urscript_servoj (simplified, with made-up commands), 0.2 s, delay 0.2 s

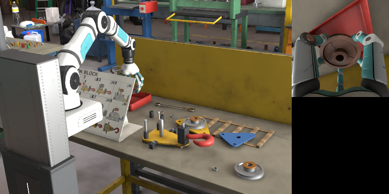R joints -16 55 67 0 58 9, 709 191 95, -1 -1 -100, 99 14 -1, 96, tips 0 -60 146, 54 -18 146, 32 44 146, -32 44 146, -53 -18 146. Torso joints 697. Base. Camera -907 -1144 833, 74 57 -35, 59 -80 -4
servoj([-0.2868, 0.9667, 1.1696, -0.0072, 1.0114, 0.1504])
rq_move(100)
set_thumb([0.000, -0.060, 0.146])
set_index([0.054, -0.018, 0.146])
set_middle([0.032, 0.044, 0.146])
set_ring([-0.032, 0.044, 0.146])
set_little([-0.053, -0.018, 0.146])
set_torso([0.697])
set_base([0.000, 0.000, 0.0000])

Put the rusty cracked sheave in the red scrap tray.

servoj([-0.3150, 1.0175, 1.1026, 0.0067, 1.0163, 0.1486])
rq_move(124)
set_thumb([0.000, -0.036, 0.143])
set_index([0.017, -0.008, 0.135])
set_middle([0.011, 0.015, 0.136])
set_ring([-0.011, 0.015, 0.135])
set_little([-0.017, -0.007, 0.135])
set_base([0.000, 0.000, -0.0002])
